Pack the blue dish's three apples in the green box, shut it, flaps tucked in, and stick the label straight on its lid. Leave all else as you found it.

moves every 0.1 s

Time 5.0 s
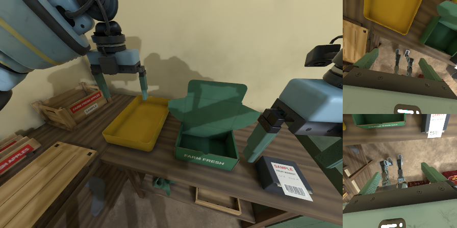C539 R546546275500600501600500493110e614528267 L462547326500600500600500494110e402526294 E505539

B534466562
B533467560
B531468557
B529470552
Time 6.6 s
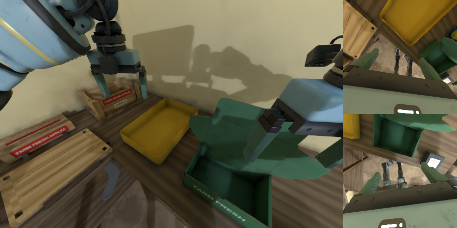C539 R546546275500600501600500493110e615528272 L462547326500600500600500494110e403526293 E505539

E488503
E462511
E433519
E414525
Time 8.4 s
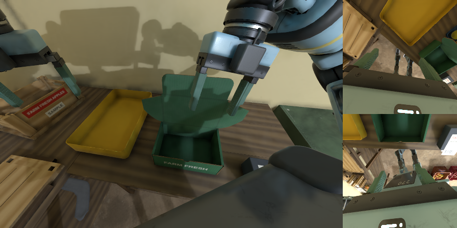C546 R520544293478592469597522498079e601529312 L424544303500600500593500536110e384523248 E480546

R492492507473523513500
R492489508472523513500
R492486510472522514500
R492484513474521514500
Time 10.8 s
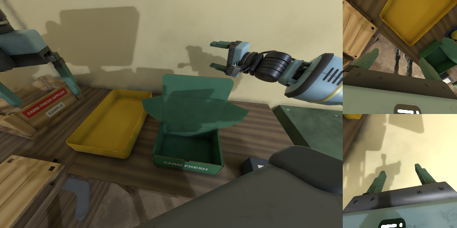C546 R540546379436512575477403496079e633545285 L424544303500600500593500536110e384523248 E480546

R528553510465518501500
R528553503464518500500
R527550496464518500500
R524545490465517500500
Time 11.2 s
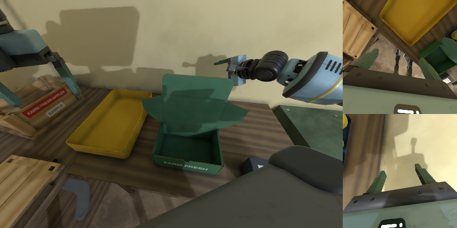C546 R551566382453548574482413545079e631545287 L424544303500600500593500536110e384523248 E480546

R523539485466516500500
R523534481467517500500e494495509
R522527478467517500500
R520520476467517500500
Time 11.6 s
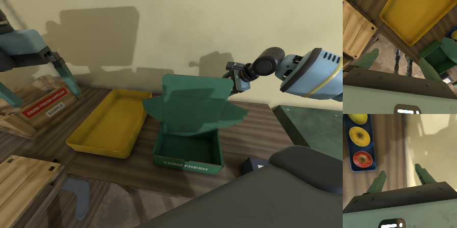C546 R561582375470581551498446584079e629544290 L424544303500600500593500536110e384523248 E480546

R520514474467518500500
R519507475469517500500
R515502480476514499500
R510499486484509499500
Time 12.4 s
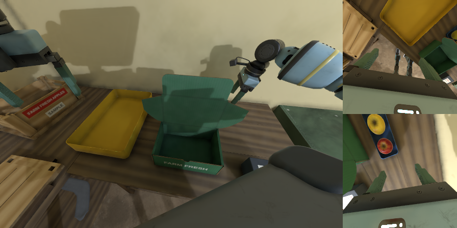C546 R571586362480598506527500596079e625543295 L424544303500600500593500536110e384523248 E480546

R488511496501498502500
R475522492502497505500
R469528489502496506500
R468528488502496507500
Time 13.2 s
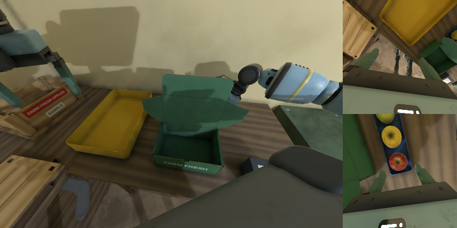C546 R553603355467594507520500598079e625548295 L424544303500600500593500536110e384523248 E480546

hold
hold
R495514502500500500496
R491527504
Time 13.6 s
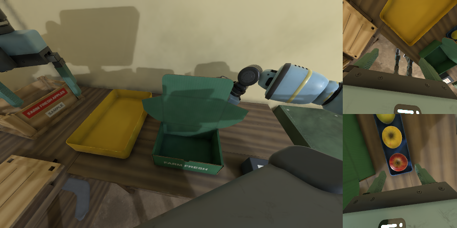C546 R552605355466594507520500598079e624548296 L424544303500600500593500536110e384523248 E480546

R490530503
R491526503500500500496
R494519501
R497512500
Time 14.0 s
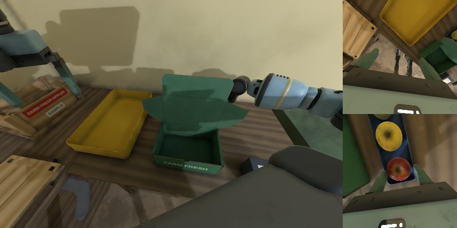C546 R548616356466594506520501598071e621552298 L424544303500600500593500536110e384523248 E480546

R498505501
hold
hold
R501500500500500500496
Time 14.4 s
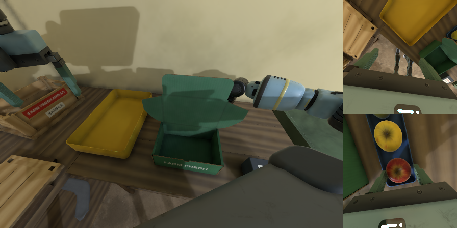C546 R548617356466594507520500598071e621552299 L424544303500600500593500536110e384523248 E480546

hold
R500500500500500500496
hold
R500500500500500500496
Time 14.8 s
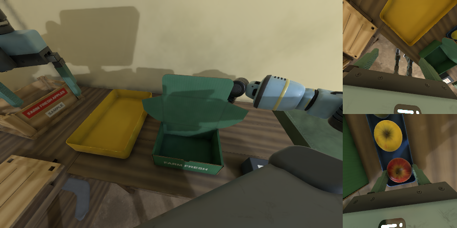C546 R548617356466594507520500598063e621552299 L424544303500600500593500536110e384523248 E480546

hold
R500497500
R500483500500500500496
R499468500
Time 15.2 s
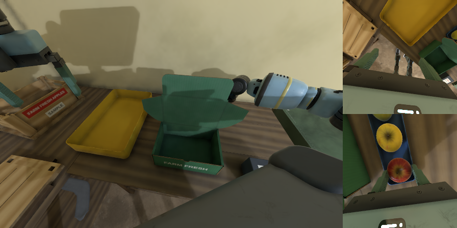C546 R548615356466594506520500598063e621551298 L424544303500600500593500536110e384523248 E480546

R499464500
R499469500e501489500
R500482500
hold
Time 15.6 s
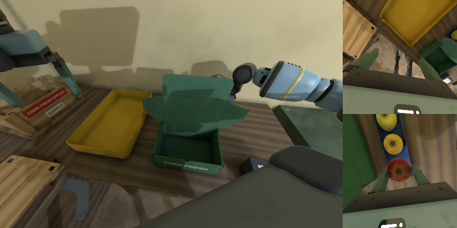C546 R548602356466594507520500598062e622547298 L424544303500600500593500536110e384523248 E480546

R500500500
hold
R499497500
R497481500501500500500
R493463500
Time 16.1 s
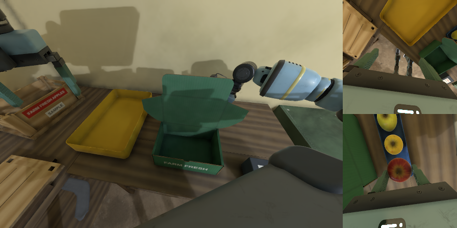C546 R547599356466594507520500598062e622547298 L424544303500600500593500536110e384523248 E480546

R491452499502500501500
R490449497502500501500
R490448496502500501500e496484504
R489447496502500501500e494481505
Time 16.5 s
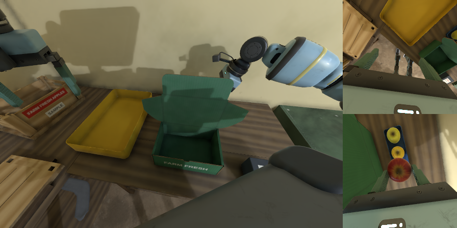C546 R543577355465593510520497598062e620541299 L424544303500600500593500536110e384523248 E480546

R490447495502501501500
R490447493502502500500
R490450490502502500500
R489449489502502500500
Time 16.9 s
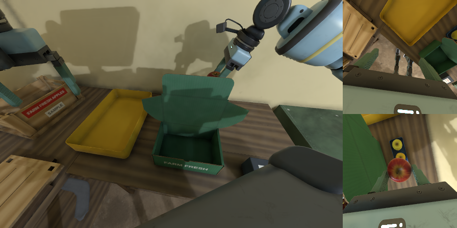C546 R539554351466593514522493597062e617533302 L424543303500600500593500536110e384523248 E480546

R489450485502503500500
R489452481502505500500e490478503
R490455475502506500500e492476500
R491460469502508499500
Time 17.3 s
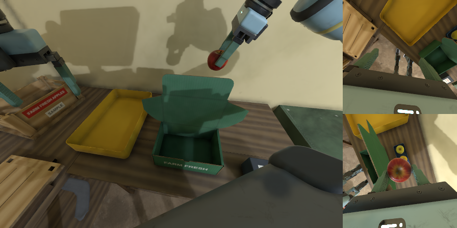C546 R535534343467592519529490595062e612525303 L424544303500600500593500536110e384523248 E480546

R491471461502510498500
R490482456501512498500
R487501456500513498500
R483518460499514499500e496491499
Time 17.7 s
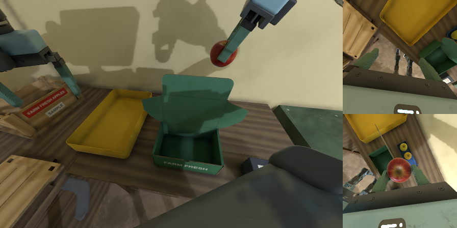C546 R531527325474593527545486588062e610518303 L424544303500600500593500536110e384523248 E480546

R479533469498513500500
R478541477498511501500
R478546485497509501500
R478547489497508502500
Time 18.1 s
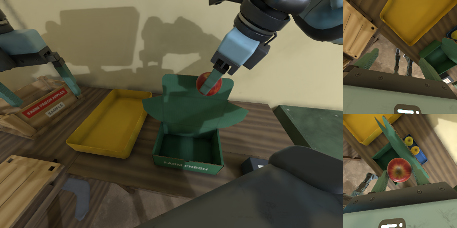C546 R522543315479593529559488580062e607519305 L424544303500600500593500536110e384523248 E480546

R478548492498507502500e487510512
R478549495498506502500e485512513
R479548497498505502500e485516514
R480549499498505502500e482518514
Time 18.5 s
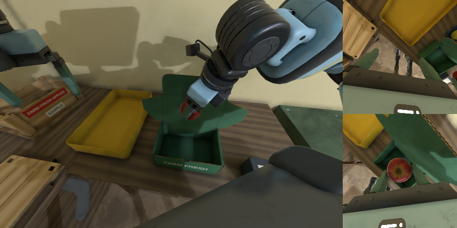C546 R513565312479594528567493574062e600524311 L424544303500600500593500536110e384523248 E480546

R480549500498505502500e482520514
R480549500498505502500e481520514
R481550501498504502500e481523512 Le500501501
R482549502498504502500e481525510
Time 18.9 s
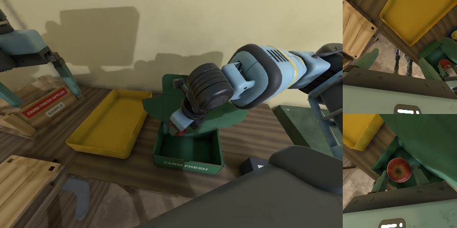C546 R505584312479594527572496569062e591533317 L424544303500600500593500536110e384523248 E480546

R486548502498503502500e484527507
R490548501499502501500e489528506
R494546501500502501500e493527504
R498542501e495524501
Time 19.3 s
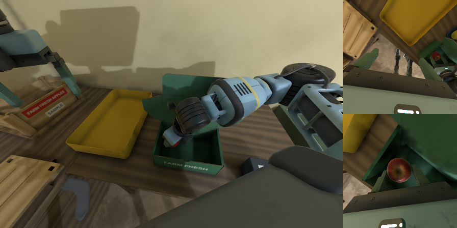C546 R500605313478594526575500566062e586545319 L424544303500600500593500536110e384524248 E480546

R500532500500500500500
R500522500
R500511500
R500503500500500500517
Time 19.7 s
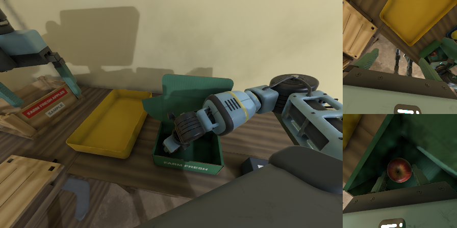C546 R499617313477594526575500566062e585551319 L424544303500600500593500536110e384524248 E480546

R501500500
hold
hold
hold
hold
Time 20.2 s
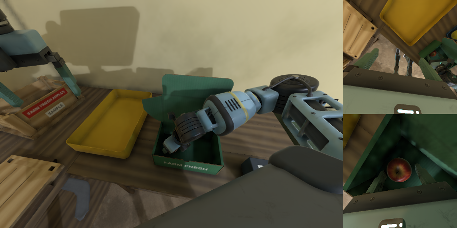C546 R499618313477594526575500566079e585551319 L424544303500600500593500536110e384524248 E480546

R500481500
R500461500
R502450500500501501500e507470499
R505448500500501501500e510470497
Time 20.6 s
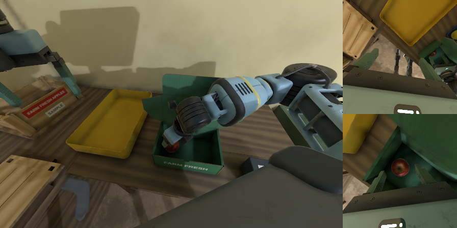C546 R500601313477594526576500565079e587543319 L424544303500600500593500536110e384523248 E480546

R508446500501501501500e511470494
R510447500501502502500e514472492
R513448500501503502500e518474490 Le500500500
R516450499501503502500e519478488 Le500502501
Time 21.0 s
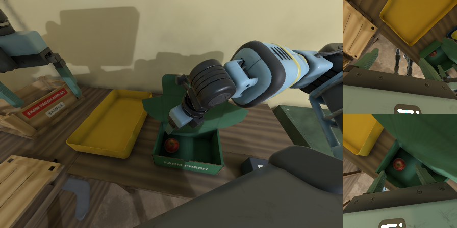C546 R505578313475593528578501563079e593532316 L424544303500600500593500536110e384524248 E480546

R517448500501502503500e521479486
R518450501501502502500e520481486
R519449503502502502500e519482485
R519451504502502503500e518486485
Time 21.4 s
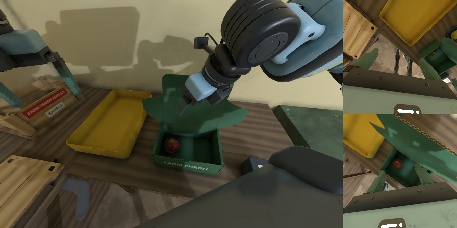C546 R513556313473591531579503561079e602523310 L424544303500600500593500536110e384523248 E480546

R520451506502501503500e519489485
R521451508502500503500e516489485
R522453511503499503500e515492486
R522455514503498503500e515495487
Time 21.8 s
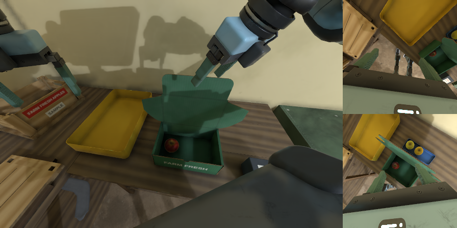C546 R521538316469589534579504561079e610519303 L424544303500600500593500536110e384524248 E480546

R524459521504496503500
R527465528505493503500
R527477536506490502500
R525492542506487502500
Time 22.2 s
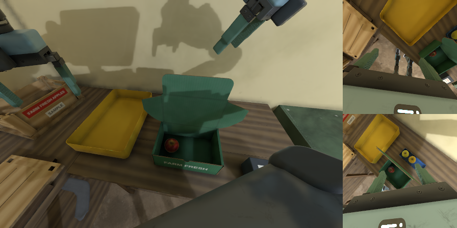C546 R533522330460584536570503571079e616521299 L424544303500600500593500536110e384524248 E480546

R519510542506485501500
R514526539505483499500
R508538533503482497500
R503544527502483497500e505516499
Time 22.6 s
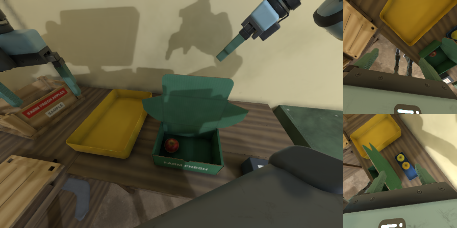C546 R538534346453583528550499587079e620530298 L424544303500600500593500536110e384524248 E480546

R500548522501484496500e502513501
R498550518501484495500
R496552515500484495500
R495552513499485495500
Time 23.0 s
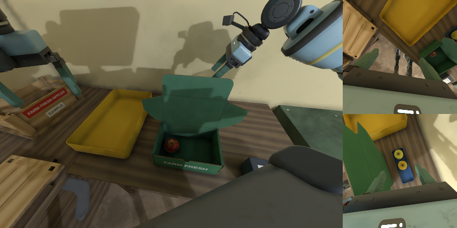C546 R536556354453586517527496596079e620536299 L424544303500600500593500536110e384524248 E480546

R495552511499486495500
R494553510499486494500e490511510
R493553509499486494500e488510511
R493551507499486494500
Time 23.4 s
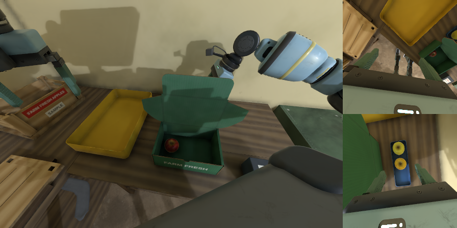C546 R534576358457590507508497600079e615541304 L424544303500600500593500536110e384523248 E480546

R493552506498487494500
R493551506498488494500
R494545505499490495500
R495536504499491496500
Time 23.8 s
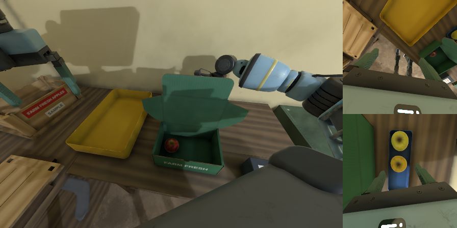C546 R531597360464593497490499599079e608548309 L424544303500600500593500536110e384523248 E480546

R497520502
hold
hold
hold
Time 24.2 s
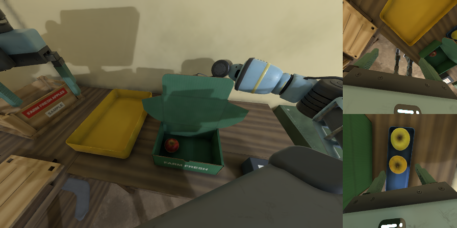C546 R530602361466594495485500599079e606550311 L424544303500600500593500536110e384523248 E480546

hold
hold
R499514499500500500496e499502500
R497528498e497506501
R494532498
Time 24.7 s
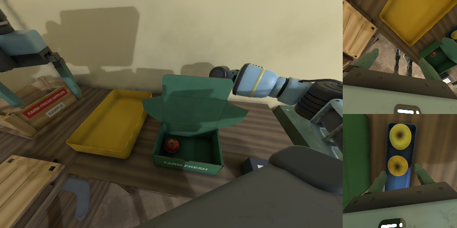C546 R529609360466594495485500599075e605552311 L424544303500600500593500536110e384524248 E480546

R493527498500500500496
R493518499
R496511499
R498505500
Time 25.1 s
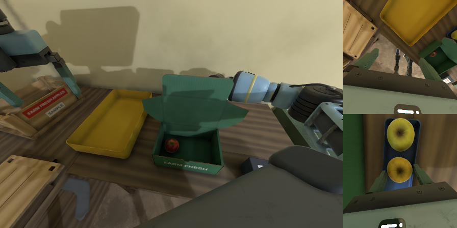C546 R527618360466594495485500599071e603555312 L424544303500600500593500536110e384524248 E480546

hold
hold
R500499500500500500496
hold
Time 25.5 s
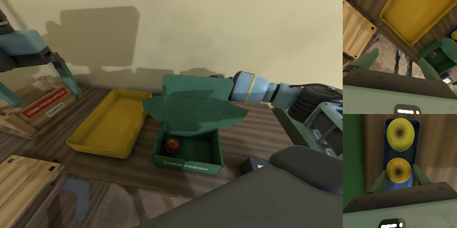C546 R526618360466594495485500599067e603555312 L424544303500600500593500536110e384524248 E480546

R500500500500500500496
hold
R500500500500500500496
hold
R500498500500500500496
R500484500
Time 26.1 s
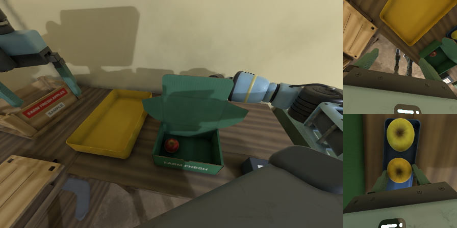C546 R527617360466594495485500599063e603555312 L424544303500600500593500536110e384524248 E480546

R500468500
R500464500
R500469500
R499482500
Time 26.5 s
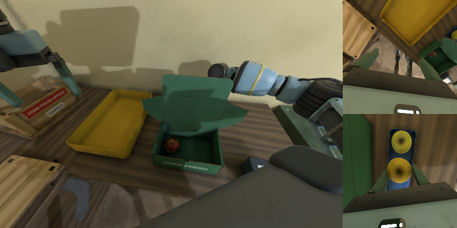C546 R527604360466594495485500599063e604551312 L424544303500600500593500536110e384524248 E480546

hold
R500500500
hold
R500497500
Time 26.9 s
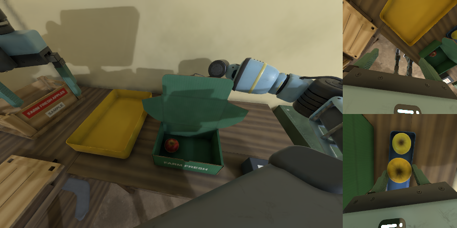C546 R527602360466594495485500599063e604550312 L424544303500600500593500536110e384524248 E480546

R498481498499504501500e503489499
R495462495499509502500
R493449494499512502500
R493445493498513502500
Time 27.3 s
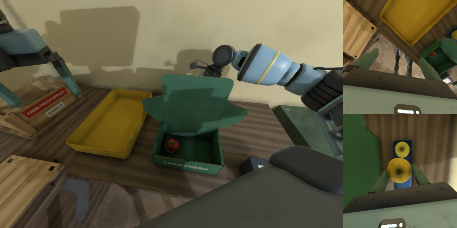C546 R525585358464593499499501600063e605544311 L424544303500600500593500536110e384523248 E480546

R493444492498513502500
R493445492498513502500e498477500
R493444491498513502500e498475499
R493445490499513501500
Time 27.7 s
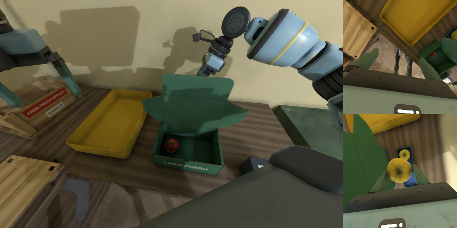C546 R522564354462592503517504599063e605535310 L424544303500600500593500536110e384523248 E480546

R492445489499512501500
R492446488499512501500
R493445487500512501500e492473498
R493446485501512500500
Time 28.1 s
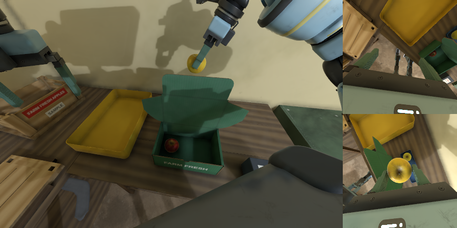C546 R519538348462592511537504593063e602525310 L424544303500600500593500536110e384524248 E480546

R493447482502512500500
R492450479503511499500
R492456472505508496500
R493465464507506494500e490470491
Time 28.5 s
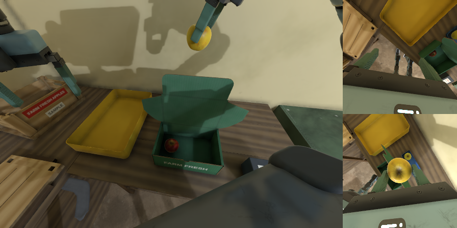C546 R516518337468592522550497586063e596513309 L424544303500600500593500536110e384524248 E480546

R494489459508503492500e497479491
R495514458508502492500e501490494
R497535466505503494500e506502498
R498547474502505497500e508510501
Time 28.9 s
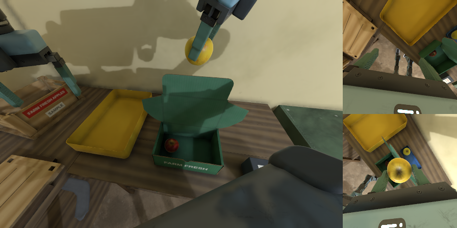C546 R515526321479592533554482582063e597507306 L424544303500600500593500536110e384524248 E480546

R499553481499506499500e508515504
R500555485498507500500e507518505
R500554488497508502500e507519505
R500557489497508502500e506521506
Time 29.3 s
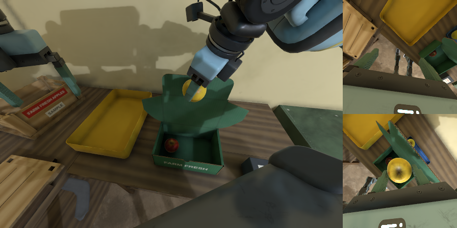C546 R515547316482592533562484577063e600515308 L424544303500600500593500536110e384524248 E480546

R500556491497508503500e505520505
R501557493497508503500
R501555494496508503500
R501555495496508503500
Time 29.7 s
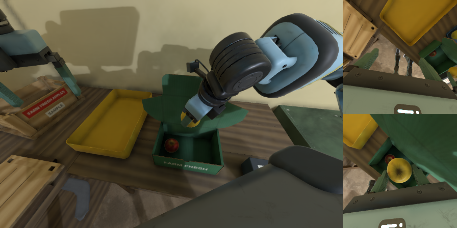C546 R515574312481593531572492569063e601525311 L424544303500600500593500536110e384524248 E480546

R501555496496508503500
R501555496497507503500e502527504 Le500501500
R501554497497506503500e502527503
R501552497498505502500e500528503
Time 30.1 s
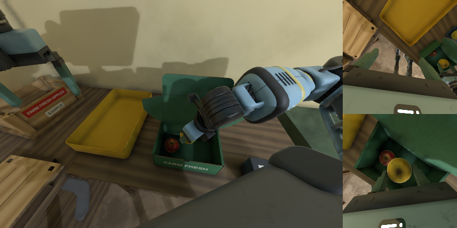C546 R515598311480594528579499561063e602537313 L424544303500600500593500536110e384523248 E480546

R501549498499503501500e498525503
R501545499
R501536499
R500523500
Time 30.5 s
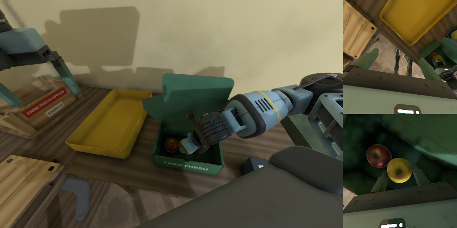C546 R516614310480594528580500560063e600547314 L424543303500600500593500536110e384523248 E480546

R500512500
R500504500500500500516
hold
hold
